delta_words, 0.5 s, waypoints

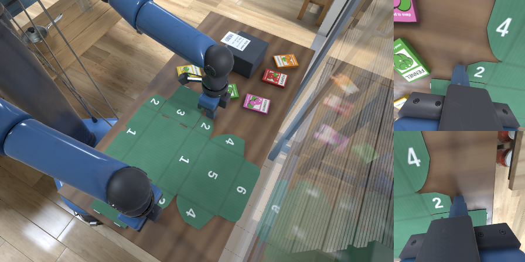R -107 656 120, 0 100 0, -48 0 -88, 0. L 61 656 423, 0 100 -1, -48 0 -87, 0. Base. Camera 668, 2 88 48, 100 -3 0

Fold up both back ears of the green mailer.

R right 6 away 10 tipaway 0 L left 6 up 1 near 10 tipaway 0 B500500500
